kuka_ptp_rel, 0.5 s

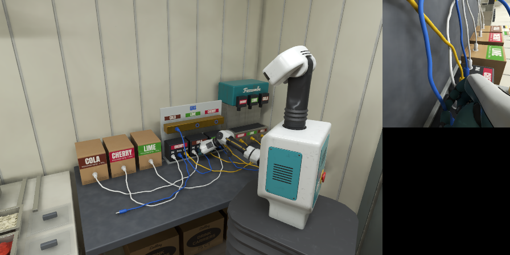R joints 27 31 78 52 -54 -94, 624 -442 43, 64 -39 -66, 44 89 -10, 0, tips 18 37 106, 19 51 107, 6 44 64, -10 41 57, -22 41 52. Torso joints 345. Base. Camera -149 748 753, 55 -76 -35, -81 -59 0

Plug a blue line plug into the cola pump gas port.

PTP_REL {A1 2.40, A2 -0.54, A3 -3.15, A4 0.28, A5 -0.20, A6 -1.86}
GRIP(0.3)
SET_ring({ring_x -0.9, ring_y 1.2, ring_z -1.0})
SET_little({little_x -0.3, little_y 1.0, little_z -0.8})
